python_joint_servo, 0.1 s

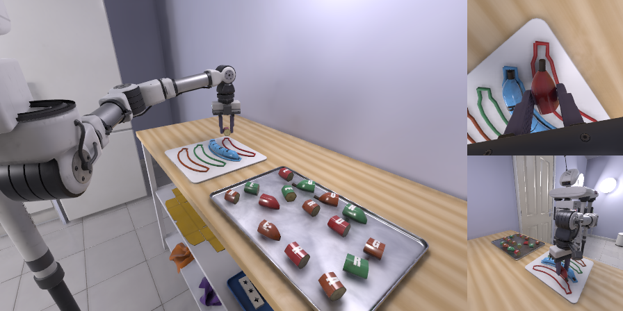R joints -64 96 84 69 86 98 108, 784 309 71, -1 0 -100, 92 -39 -1, 32. Torso joints 568. Base. Camera 326 -458 379, 49 76 -43, 84 -55 -2
arm.servo_j([-1.120, 1.683, 1.463, 1.199, 1.504, 1.717, 1.882])
arm.gripper.move(0.032)
torso.move(0.568)
base.move(0.000, 0.000, 0.000)

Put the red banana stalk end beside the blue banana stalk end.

arm.servo_j([-1.103, 1.679, 1.471, 1.150, 1.513, 1.710, 1.924])
